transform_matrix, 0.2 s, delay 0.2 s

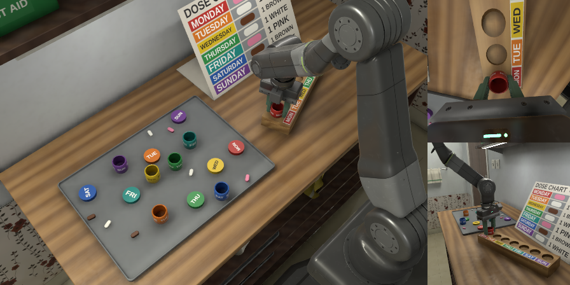R 522 -133 895, 0 0 -100, -94 -34 0, 39. Base. Camera 45 540 1856, 44 -39 -81, -68 -74 -2
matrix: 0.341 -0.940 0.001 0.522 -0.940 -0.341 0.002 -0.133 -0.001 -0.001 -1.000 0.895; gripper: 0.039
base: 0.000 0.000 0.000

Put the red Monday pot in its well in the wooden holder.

matrix: 0.341 -0.940 0.001 0.522 -0.940 -0.341 0.002 -0.134 -0.002 -0.001 -1.000 0.895; gripper: 0.052
